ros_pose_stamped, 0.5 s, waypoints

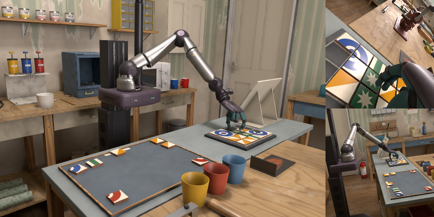R 572 285 911, 11 -6 -99, 99 0 12, 55, tips 15 12 124, 24 82 125, 7 82 125, -10 39 65, -22 40 59. Base. Camera 1239 -850 1311, -71 66 -24, 68 73 3
pose: {position: {x: 0.5716, y: 0.2849, z: 0.9110}, orientation: {x: 0.708, y: 0.703, z: 0.018, w: 0.063}}
gripper: {position: 0.0550}
thumb: {thumb_x: 0.0151, thumb_y: 0.0116, thumb_z: 0.1243}
index: {index_x: 0.0236, index_y: 0.0815, index_z: 0.1250}
middle: {middle_x: 0.0065, middle_y: 0.0815, middle_z: 0.1253}
ring: {ring_x: -0.0100, ring_y: 0.0394, ring_z: 0.0653}
little: {little_x: -0.0218, little_y: 0.0400, little_z: 0.0589}
base: {forward: 0.0000, left: 0.0000, turn_left: 0.000}

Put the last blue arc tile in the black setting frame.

pose: {position: {x: 0.5332, y: 0.0706, z: 0.9217}, orientation: {x: 0.690, y: 0.722, z: 0.016, w: 0.049}}
gripper: {position: 0.0548}
index: {index_x: 0.0236, index_y: 0.0809, index_z: 0.1251}
middle: {middle_x: 0.0064, middle_y: 0.0809, middle_z: 0.1253}
ring: {ring_x: -0.0099, ring_y: 0.0404, ring_z: 0.0659}
little: {little_x: -0.0209, little_y: 0.0390, little_z: 0.0595}
